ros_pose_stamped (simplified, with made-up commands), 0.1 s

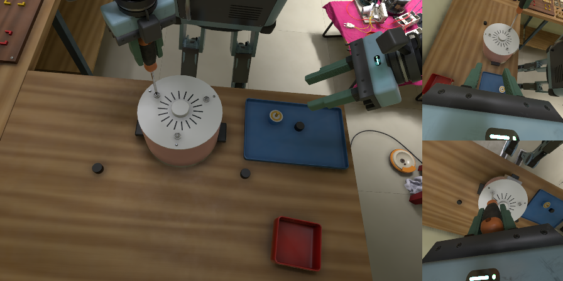R 347 -153 285, 0 0 -100, -60 80 0, 33. L 425 165 323, 1 -71 -71, -100 -1 0, 46. Base. Camera 718 -31 730, -40 4 -92, -7 100 7
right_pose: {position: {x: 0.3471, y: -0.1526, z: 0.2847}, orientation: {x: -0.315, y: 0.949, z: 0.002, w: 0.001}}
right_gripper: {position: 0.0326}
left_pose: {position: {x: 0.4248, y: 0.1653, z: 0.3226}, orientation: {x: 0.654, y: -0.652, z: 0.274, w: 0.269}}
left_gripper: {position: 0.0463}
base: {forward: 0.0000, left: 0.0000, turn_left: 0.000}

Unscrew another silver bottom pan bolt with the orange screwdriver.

right_pose: {position: {x: 0.3471, y: -0.1525, z: 0.2816}, orientation: {x: -0.333, y: 0.943, z: 0.002, w: 0.000}}
right_gripper: {position: 0.0004}
left_pose: {position: {x: 0.4251, y: 0.1649, z: 0.3232}, orientation: {x: 0.654, y: -0.653, z: 0.273, w: 0.269}}
base: {forward: 0.0000, left: -0.0002, turn_left: 0.000}
